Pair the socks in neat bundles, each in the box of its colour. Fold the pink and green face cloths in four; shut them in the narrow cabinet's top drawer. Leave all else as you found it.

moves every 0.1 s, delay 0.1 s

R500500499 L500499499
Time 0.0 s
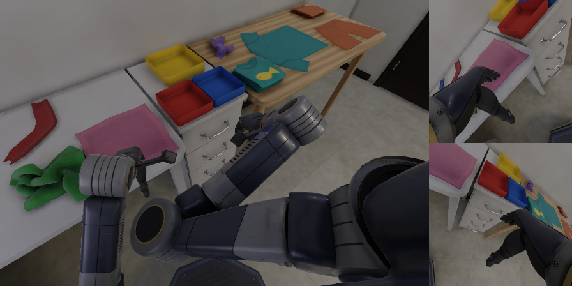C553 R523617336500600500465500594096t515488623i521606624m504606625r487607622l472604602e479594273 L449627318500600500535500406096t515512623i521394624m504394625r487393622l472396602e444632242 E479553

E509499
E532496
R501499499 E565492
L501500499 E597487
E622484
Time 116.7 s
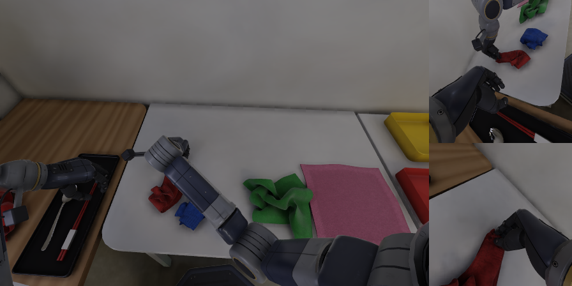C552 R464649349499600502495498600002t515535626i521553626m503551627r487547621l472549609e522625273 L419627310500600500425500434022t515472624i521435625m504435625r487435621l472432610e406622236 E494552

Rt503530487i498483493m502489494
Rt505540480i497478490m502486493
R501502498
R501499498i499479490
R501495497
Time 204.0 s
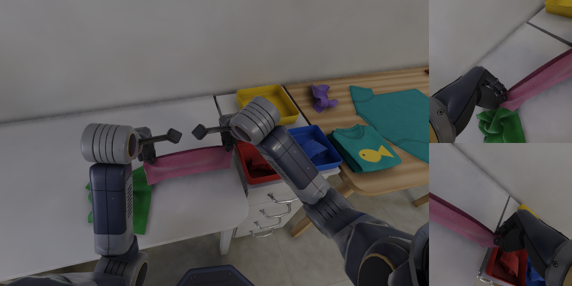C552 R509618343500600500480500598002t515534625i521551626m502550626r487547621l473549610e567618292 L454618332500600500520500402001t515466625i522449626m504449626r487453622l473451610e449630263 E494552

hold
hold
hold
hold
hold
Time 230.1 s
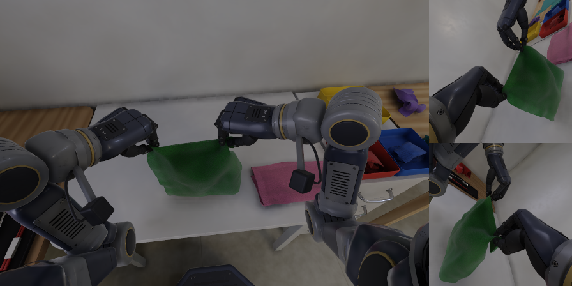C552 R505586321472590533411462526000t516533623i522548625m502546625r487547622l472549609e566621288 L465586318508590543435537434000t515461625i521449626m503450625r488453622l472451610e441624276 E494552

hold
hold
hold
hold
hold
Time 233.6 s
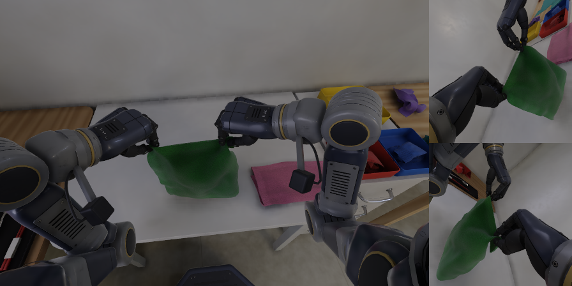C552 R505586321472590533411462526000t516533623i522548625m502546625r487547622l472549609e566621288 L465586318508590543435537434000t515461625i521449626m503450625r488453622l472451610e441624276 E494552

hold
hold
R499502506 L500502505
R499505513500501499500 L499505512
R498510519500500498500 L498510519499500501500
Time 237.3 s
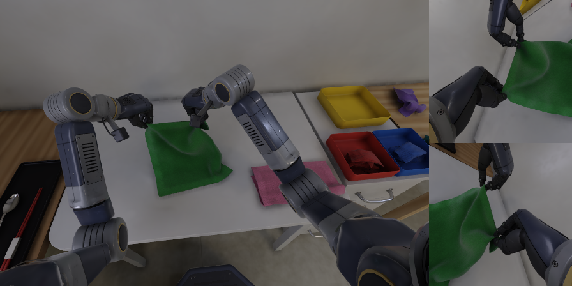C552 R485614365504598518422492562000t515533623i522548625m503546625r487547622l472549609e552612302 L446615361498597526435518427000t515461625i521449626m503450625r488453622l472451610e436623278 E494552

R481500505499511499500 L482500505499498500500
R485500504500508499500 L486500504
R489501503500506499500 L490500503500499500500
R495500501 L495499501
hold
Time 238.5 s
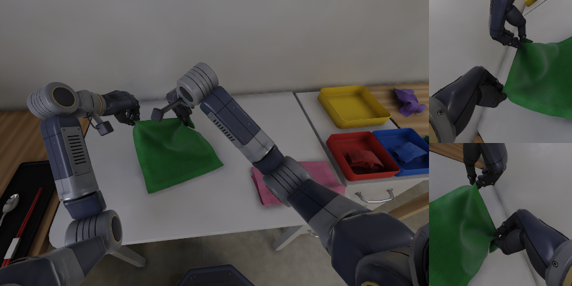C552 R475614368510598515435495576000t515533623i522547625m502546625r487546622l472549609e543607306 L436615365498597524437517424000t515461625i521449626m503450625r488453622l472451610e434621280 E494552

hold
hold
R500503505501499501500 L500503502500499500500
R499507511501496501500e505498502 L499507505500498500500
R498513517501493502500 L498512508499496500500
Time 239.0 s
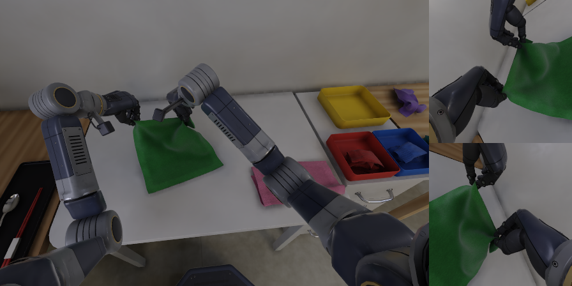C552 R475616370509598516434494575000t515533623i522547625m502546625r487546622l472549609e543607306 L436616366498597524438518424000t515461625i521449626m503450625r488453622l472451610e434621280 E494552

R497516521502492503500 L497516511499495500500
R497519522502491503500 L497519511499496500500
R496519521502491503500 L496519510499496500500
R495520520502491504500 L496520509499495500500
R494521519502490503500 L495520509499494500500
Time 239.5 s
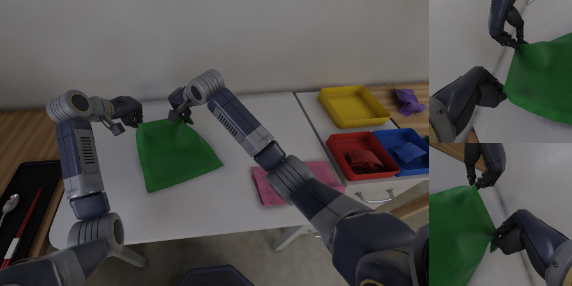C552 R472626381501598519423488563000t515533623i522548625m502546625r487546622l472549609e544606306 L434626372496598522444516418000t515461624i521448626m503450625r488453622l472451610e435621279 E494552

R494522518502490502500 L495521508498494500500
R494522518501490502500 L494522508498495499500
R493523516501490502500 L493523508498495499500
R492524513501490501500 L492522507498494500500
R492521510502492501500 L492520505498495500500
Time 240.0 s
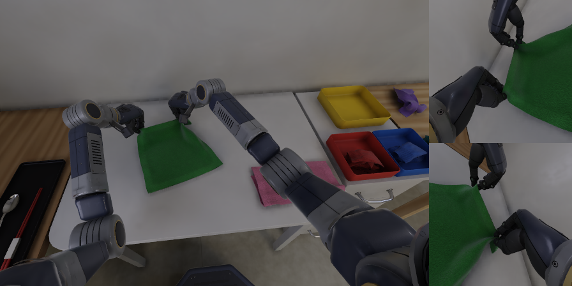C552 R467639391494598520413485547000t515534623i522548625m502546625r487546622l472549609e541603309 L430639377495598517454513412000t515461624i521448626m503450625r488453622l472451610e435622278 E494552

R492517506502494502500 L492517504498497499500
R494514504501496501500 L493512503499498499500
R496509503501497501500 L495507502
R498504500 L497503500500499500500
R500501499
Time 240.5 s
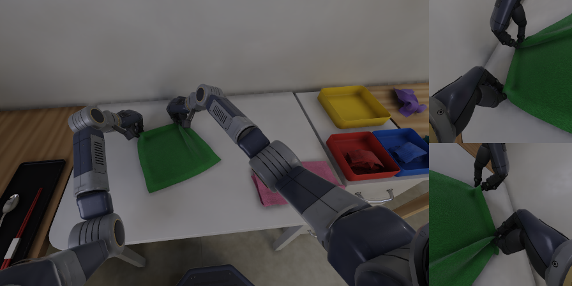C552 R463647395490597521409482538000t515534623i522548625m502546625r487546622l472549609e534598310 L427647379495599514458511410000t515461624i521448626m503450625r488453622l472451610e435622279 E494552

hold
hold
R503502499498497497500t504531487r500501500 L501497499t504466482i498522489m501509495
R504505498496496494500t502520493i498494497m501501499r499509501l497508502 L501496499t502479490i499510496m501499498r499491502l498492501
R503503498497497495500t500496500i499517502m500521502r498526502l497521503 Lt500508500i500487501m500482501r499476502l497479502
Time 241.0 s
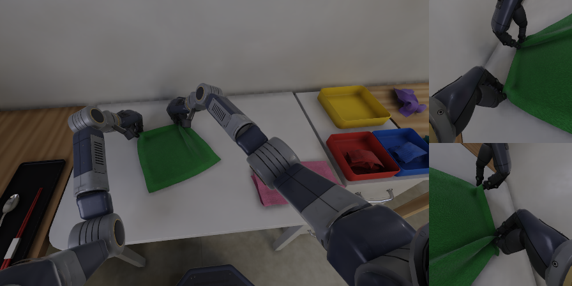C552 R464648395492598519408486536000t515534624i522548625m502546625r487547622l472549609e533596311 L427646379495599514459511409000t515461624i521448626m503450625r488453622l472451610e435622279 E494552

Rt500477501i501532501m501531501r500533501l500534500 Lt500528500i500471499m500472501r498469500l499469501
Rt500471501i499533499m501529500r501527499l502525499 Lt499533500i500469498m501471500r500472498l502474499
Rt500472500i499526497m502515498r502513498 Lt500524500i500479498m501482499r501484498l502485498
Rt501479498i499510498m501510498r501506498l502507498 Lt500509500l502492498
Rt501486498i500501500m500505499 Li500499500r501498500
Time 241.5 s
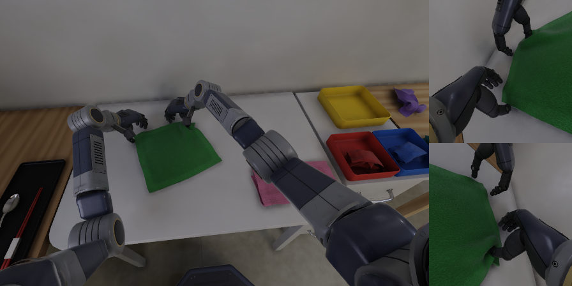C552 R464648395495598517407490535062t514507624i521587624m504581625r487583622l471584610e530592313 L427646379495599514459511410060t515491624i521415625m504416625r487416622l471415610e435622279 E494552

Rt502491499m500504500r500502500l501503499
Rt502497500i500498501 L502499499
Rt502500501
Rt502502501
Rt502504501
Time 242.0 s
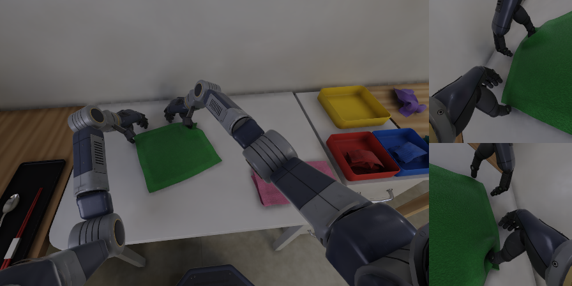C552 R464648395496598517407490535069t515501623i521584625m504584625r487585622l472587609e530592313 L427646379495599514459511410060t515491625i521416625m504416625r488415622l472413609e435622279 E494552

Rt502505501
R501501497t501506501
R502501497t501506501 L500499500
R503501498500499501500t501507501
R504501498500498500500t502506500 L500498499
R504502497500498500500t501506500 L500498499
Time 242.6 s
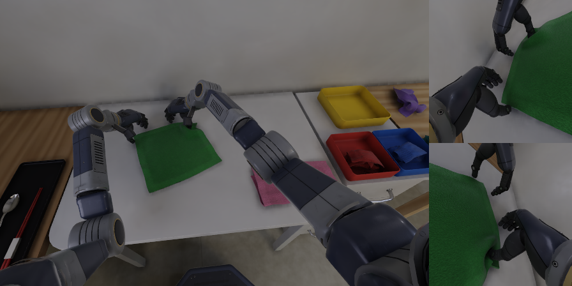C552 R465648395496598517407490534063t515506624i521584625m504584625r487585622l472587609e531592313 L427646379495599514459511410060t515491625i521416625m504416625r488415622l472413609e435622279 E494552

R504501497500498501500 L500498500
R504501498500498501500 L501498500
R505501498500498500500 L501498499
R505501498 L500498499
R505501498500498500500 L500498499
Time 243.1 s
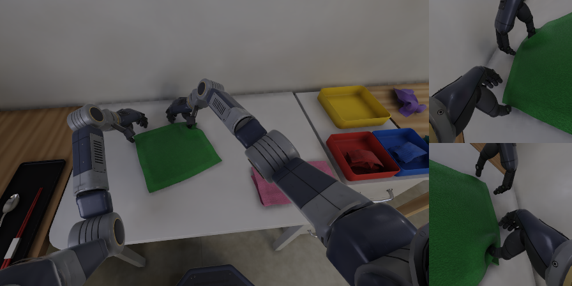C552 R467648394496599516405491531057t516512624i521584625m504584625r487585622l472587609e531592313 L427645379495599514459511410060t515491625i521416625m504416625r488415622l472413609e435622279 E494552

R505501497t499498500
R504501498500499500500t499497500 L501498499
Rt499496500
Rt499495500
hold
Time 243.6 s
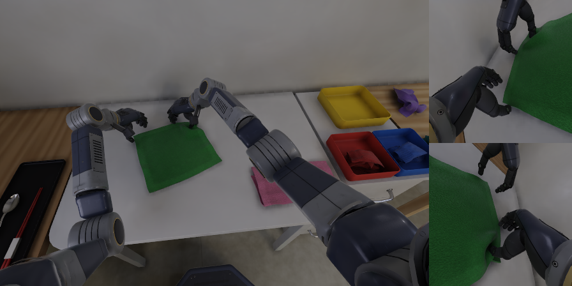C552 R468648394496599516405491529057t515513624i521584625m504584625r487585622l472587609e532592313 L427645379495599514459511410060t515491625i521416625m504416625r488415622l472413609e435622279 E494552

Rt500495500
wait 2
Rt500497500
Rt501497501
R502497498 L501497499500499500500
R503489497500502501500 L502490498499497500500
R504482496500504501500 L503485496498493500500
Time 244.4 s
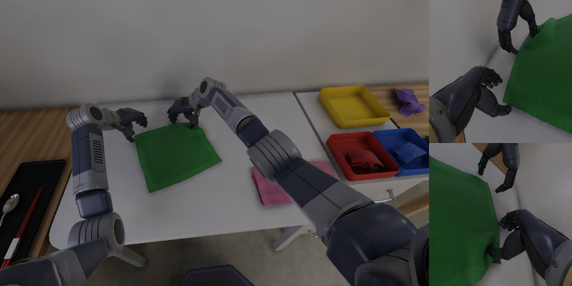C552 R468647394496599516405492529062t515507625i521584625m504584625r487585622l472587609e532592313 L427644379495599513460510409060t515491625i521416625m504416625r488415622l472413609e435622279 E494552

R505479494499507501500t500501500 L504484494498489499500
R506482493498510501500t500502499 L505488491499487498500
R507488493498513500500t500503499 L506492490499486498500
R508492493497513500500 L507494489498486499500
R509493492497513501500 L506496488498486499500
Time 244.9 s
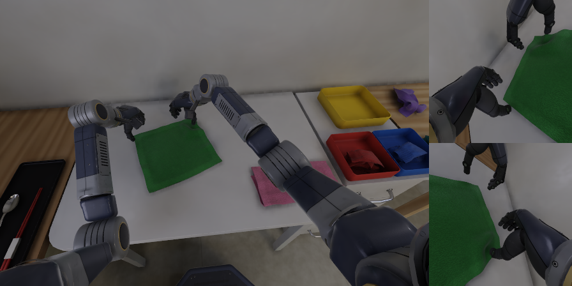C552 R471639391498599514412492546060t515509624i521584625m504584625r487585622l472587609e539599311 L429638375495599509482508402060t515491625i521416625m504416625r488415622l472413609e438623278 E494552

R510494492497514501500e512509496 L507496487499486498500
R510496491497514501500 L507497485499486498500
R511496491497514501500 L507497484499487499500
R512496489497513501500 L508498483498487499500
R513497489497513501500 L509498482499486498500
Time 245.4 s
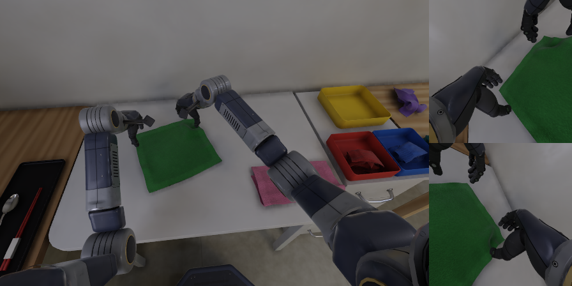C552 R478636386499600508429493570060t515510624i521584625m504584625r487585622l472587609e546606307 L433636366496600506511506401060t515491625i521416625m504416625r488415622l472413609e443627271 E494552

R514498488497513501500 L509498481499486498500
R514498488497513500500 L508499480498487498500
R512499490497511500500 L508499482498489499500
R510499491498509500500 L507499485499491499500
R508499493498507500500 L505499488500493499500
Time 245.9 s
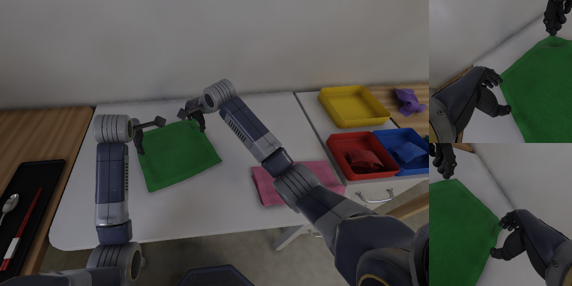C552 R484635381499600504445496583060t515510624i521584625m504584625r487585622l472587609e549610303 L437635357498600503532504405060t515491625i521416625m504416625r488415622l472413609e445629267 E494552

R506499495499504500500 L503500491499495500500
R503500497500502500500 L501500496499498500500
hold
hold
hold
hold
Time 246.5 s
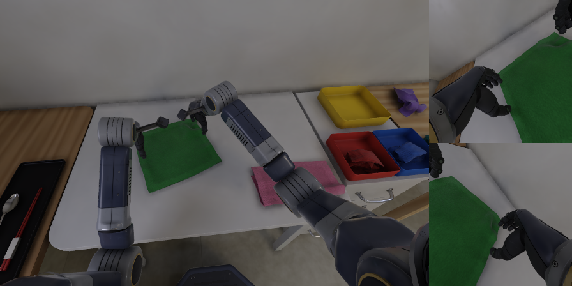C552 R486636379499600503450497586060t515510624i521584625m504584625r487585622l472587609e550612302 L438635354499600502538503408060t515491625i521416625m504416625r488415622l472413609e446630265 E494552

hold
R500498499
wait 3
R501503498 L501503499
R501508497 L501507499
R501513497500501500500 L501512499500499500500
